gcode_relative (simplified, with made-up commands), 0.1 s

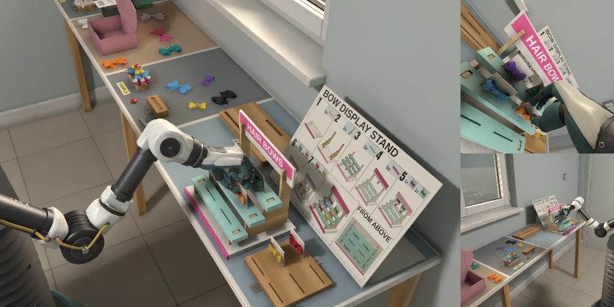R 633 -372 902, 22 -36 -91, 95 -16 29, 13, tips 14 33 124, 24 61 125, 6 61 125, -10 41 63, -22 39 59. Base. Camera 111 -1070 1735, 44 62 -64, 82 -58 0

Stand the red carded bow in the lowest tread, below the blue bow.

G91 G1 X-4.6 Y-1.3 Z9.9 A0.0 B0.0 C0.0 S12.9
